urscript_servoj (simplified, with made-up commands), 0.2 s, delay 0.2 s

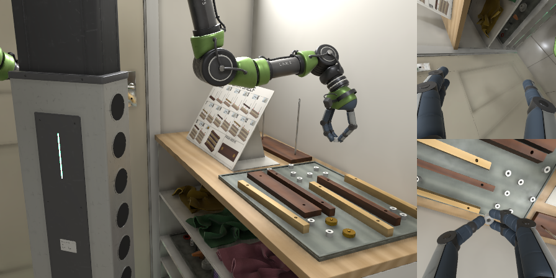R joints 55 7 92 -36 -79 -117, 294 -633 153, 0 -1 -100, 44 90 -1, 6, tips 0 -11 144, 12 13 146, -12 12 146. L joints -10 -48 111 0 -53 0, 237 193 66, 76 -13 -64, -63 11 -77, 126, tips 0 75 145, 12 -74 147, -12 -74 147. Torso joints 790. Base. Camera -929 -583 475, 92 27 -28, 29 -96 2
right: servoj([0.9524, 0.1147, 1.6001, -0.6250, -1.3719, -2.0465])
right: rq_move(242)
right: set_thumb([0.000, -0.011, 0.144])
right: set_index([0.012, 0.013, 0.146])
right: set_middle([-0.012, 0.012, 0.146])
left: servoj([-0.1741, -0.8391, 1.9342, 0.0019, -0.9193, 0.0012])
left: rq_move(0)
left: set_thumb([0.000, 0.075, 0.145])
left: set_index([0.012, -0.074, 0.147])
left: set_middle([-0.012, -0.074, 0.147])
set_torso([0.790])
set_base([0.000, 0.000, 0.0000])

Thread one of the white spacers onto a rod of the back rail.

right: servoj([0.7239, 0.1084, 1.8143, -0.4871, -1.4155, -2.3886])
right: rq_move(255)
right: set_thumb([0.000, -0.004, 0.141])
right: set_index([0.012, 0.007, 0.144])
right: set_middle([-0.012, 0.007, 0.144])
left: servoj([-0.1749, -0.8391, 1.9341, 0.0025, -0.9192, 0.0012])
set_base([0.000, 0.000, 0.0006])
